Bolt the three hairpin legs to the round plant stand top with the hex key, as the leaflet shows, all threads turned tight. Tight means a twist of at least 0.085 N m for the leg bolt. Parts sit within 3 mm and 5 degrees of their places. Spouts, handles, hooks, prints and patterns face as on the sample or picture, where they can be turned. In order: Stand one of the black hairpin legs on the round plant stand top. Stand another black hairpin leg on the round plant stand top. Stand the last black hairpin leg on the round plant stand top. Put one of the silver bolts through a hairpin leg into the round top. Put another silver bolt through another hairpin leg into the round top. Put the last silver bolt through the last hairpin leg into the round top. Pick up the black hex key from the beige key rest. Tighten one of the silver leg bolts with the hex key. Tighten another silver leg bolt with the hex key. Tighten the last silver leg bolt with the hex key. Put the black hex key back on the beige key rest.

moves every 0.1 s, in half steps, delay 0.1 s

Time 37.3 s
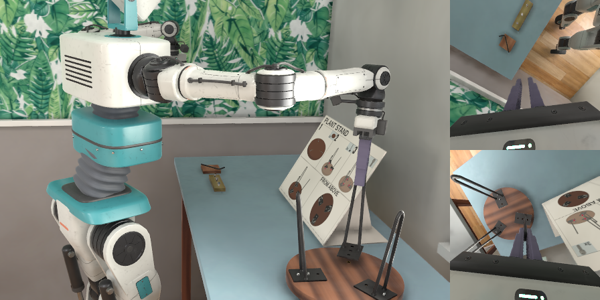C517 R587614553495599488539513591007e527548521 L450600735500600500437500422018e375545735

R500500502500500500500
hold
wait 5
R500496500
hold
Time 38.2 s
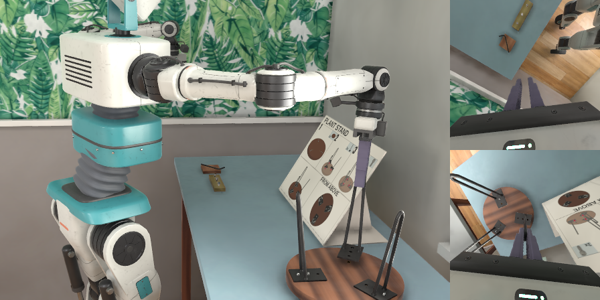C517 R587614554495599488539513591007e527548522 L450600735500600500437500422018e375545735

hold
hold
R500500506
R502502508500498500500
R502504506
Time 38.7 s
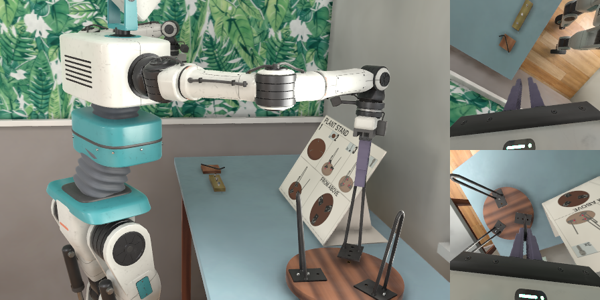C517 R587614554495599488539513591007e527548522 L450600735500600500437500422018e376545735

R500506502
R500512500
R500514500
R500514500
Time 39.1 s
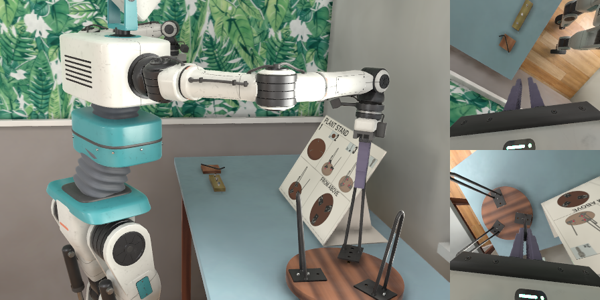C517 R587616555495599488538513591007e527549522 L450600735500600500437500422018e375545735

R498510500e498492500
R498504500e500494500
R500502500
hold
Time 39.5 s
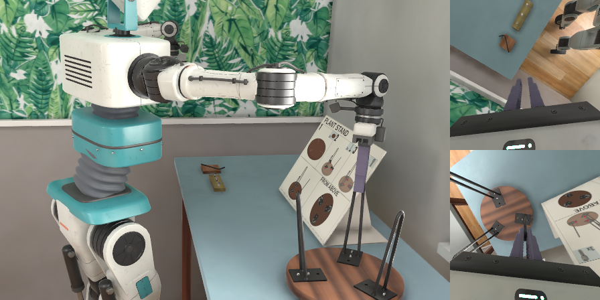C517 R587618555495599488538513591007e527548522 L449600735500600500437500422018e375546735

hold
R500502500500500500517
hold
hold
hold
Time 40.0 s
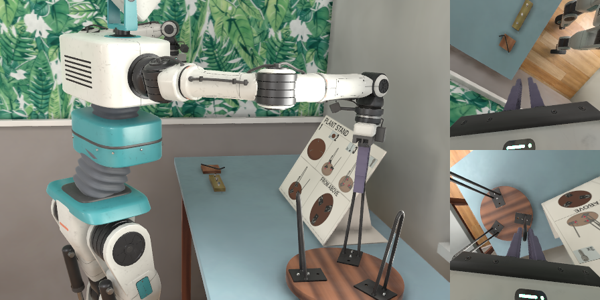C517 R587619555495599488538513591024e528548522 L450600735500600500437500422018e375546735

hold
hold
R502470502500500500497
R502440508500502500500
R498432516500508500500
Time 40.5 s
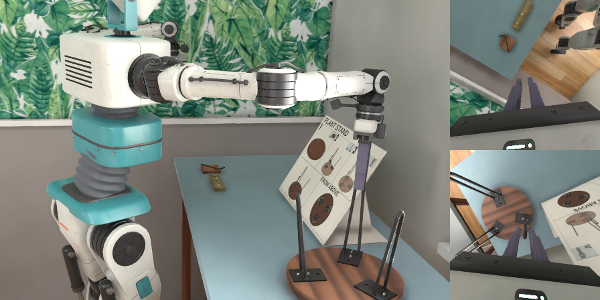C517 R588614555495599488539513591024e528548523 L450600735500600500437500422018e376546735

R490440524500516500500
R473464549502524498500
R453490571502530496500
R442508583502530498500
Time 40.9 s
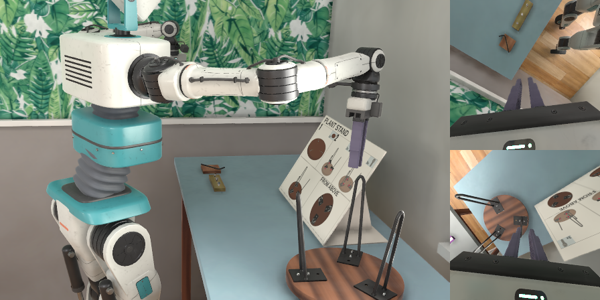C517 R583604563495599490551511585021e528545524 L450600735500600500437500422018e376546735

R438520587502528498500
R438528587502526498500e510494518
R436530587502524500500
R436530587502524500500
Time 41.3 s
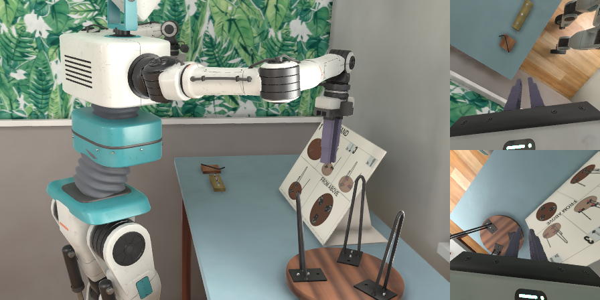C517 R570608582495599491568510573021e529545526 L450600735500600500437500422018e376545735

R438532585502524498500
R440532585502524498500
R438534585502522498500
R436534585502522498500e521496558
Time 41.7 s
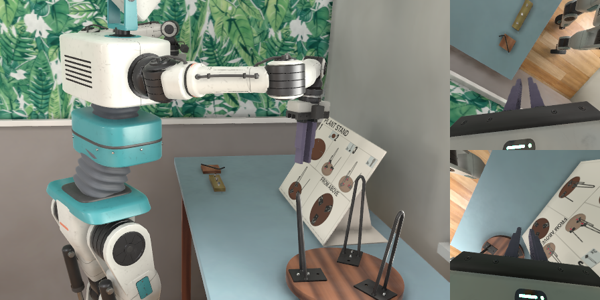C517 R556616601495600492580508559021e533545534 L450600735500600500437500422018e376545735

R438532585502522498500e519492560
R438532583502522498500
R438534583502524498500
R440534585502524498500
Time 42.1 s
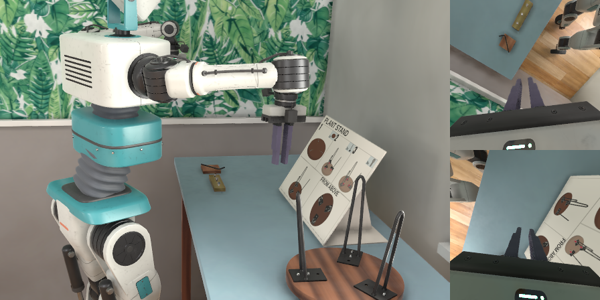C517 R542623620496600493589506545021e538544548 L450600735500600500437500422018e376545735

R440534585500522498500
R438534583500522498500
R438534583502522498500e498512588
R438534583502522498500e492512588
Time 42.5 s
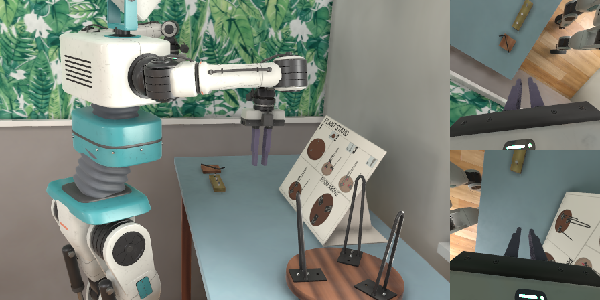C517 R528631638497600493595505529021e540547568 L450600735500600500437500422018e376545735

R440536583502524498500e484516596
R440538583500524498500
R440538583500522498500
R440540581502524498500
